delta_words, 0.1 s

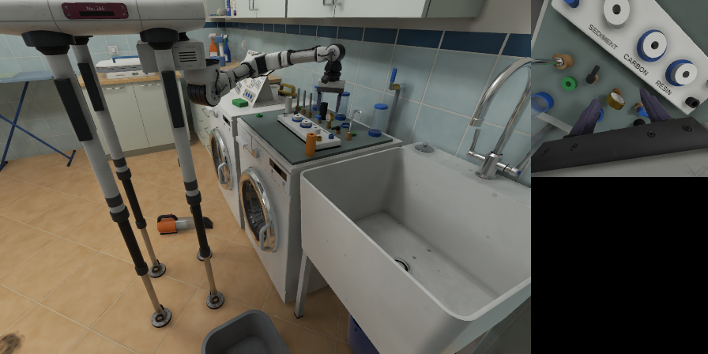R 274 349 1119, -3 100 -6, -95 -1 32, 70. Base. Camera 1307, 0 53 85, 100 1 0

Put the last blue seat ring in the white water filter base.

R right 48 down 1 away 20 tipaway 2 cw 1 tipright 1 B500500500
